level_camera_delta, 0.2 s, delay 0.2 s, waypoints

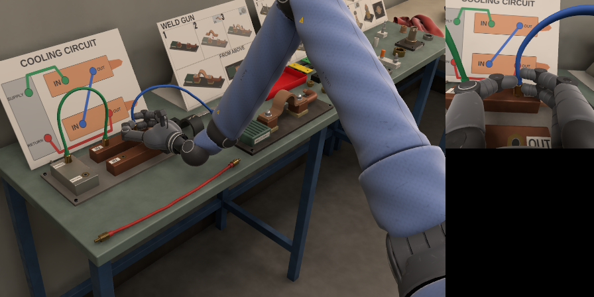R -226 778 1271, -72 10 69, 69 1 72, 4, tips 0 -15 158, 15 8 164, -15 14 161. Base. Camera 856, 3 56 83, 100 -5 0

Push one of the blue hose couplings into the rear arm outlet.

R500513500500500500496t500517490i500482488m500485492 B500500500
